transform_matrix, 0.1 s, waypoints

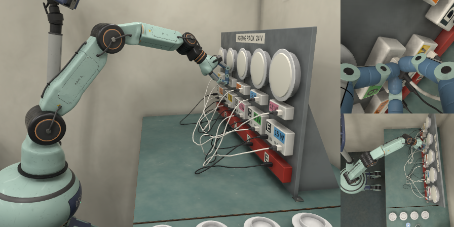R 680 259 1044, 73 -1 -69, -69 1 -73, 4, tips 0 -5 140, 12 3 143, -12 4 143. Base. Camera 349 -893 1252, 6 96 -29, 100 -7 -4
matrix: -0.014 -0.688 0.726 0.680 -1.000 0.015 -0.005 0.259 -0.007 -0.726 -0.688 1.044; gripper: 0.004; thumb: 0.000 -0.005 0.140; index: 0.012 0.003 0.143; middle: -0.012 0.004 0.143
base: 0.000 0.000 0.000

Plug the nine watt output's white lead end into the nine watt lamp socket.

matrix: -0.014 -0.686 0.728 0.689 -1.000 0.014 -0.005 0.258 -0.007 -0.728 -0.686 1.040; thumb: 0.000 0.001 0.136; index: -0.013 -0.006 0.126; middle: 0.012 -0.006 0.128
